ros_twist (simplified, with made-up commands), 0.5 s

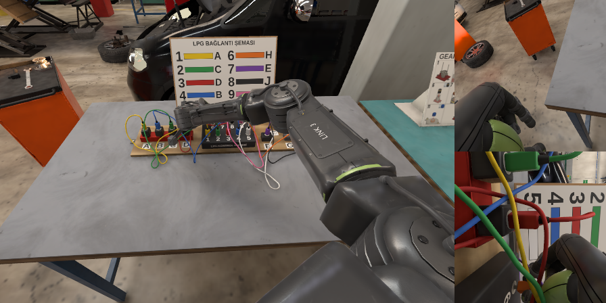R 677 -341 888, 5 -72 -69, 100 -2 9, 0, tips 9 37 124, 16 59 126, 7 45 63, -10 43 55, -22 42 51. L 401 364 1036, 3 -16 -99, -98 -18 0, 11, tips 15 -28 124, 15 -66 125, 6 -43 75, -10 -40 66, -22 -39 59. Base. Head -33 45. Camera 91 -42 1376, 59 -38 -71, -54 -84 0

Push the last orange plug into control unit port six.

right_twist: {linear: {x: -0.004, y: 0.000, z: -0.005}, angular: {x: 0.00, y: 0.00, z: 0.00}}
right_gripper: {position: 0.000}
right_thumb: {thumb_x: 0.000, thumb_y: 0.000, thumb_z: 0.000}
right_index: {index_x: 0.000, index_y: 0.000, index_z: 0.000}
right_middle: {middle_x: 0.000, middle_y: 0.000, middle_z: 0.000}
right_ring: {ring_x: 0.000, ring_y: 0.000, ring_z: 0.000}
right_little: {little_x: 0.000, little_y: 0.000, little_z: 0.000}
left_twist: {linear: {x: 0.000, y: 0.000, z: 0.000}, angular: {x: 0.00, y: 0.00, z: 0.00}}
left_gripper: {position: 0.011}
left_thumb: {thumb_x: 0.000, thumb_y: 0.000, thumb_z: 0.000}
left_index: {index_x: 0.000, index_y: 0.000, index_z: 0.000}
left_middle: {middle_x: 0.000, middle_y: 0.000, middle_z: 0.000}
left_ring: {ring_x: 0.000, ring_y: 0.000, ring_z: 0.000}
left_little: {little_x: 0.000, little_y: 0.000, little_z: 0.000}
cmd_vel: {linear: {x: 0.000, y: 0.000}, angular: {z: 0.000}}
head: {pan: 0.00, tilt: 0.00}
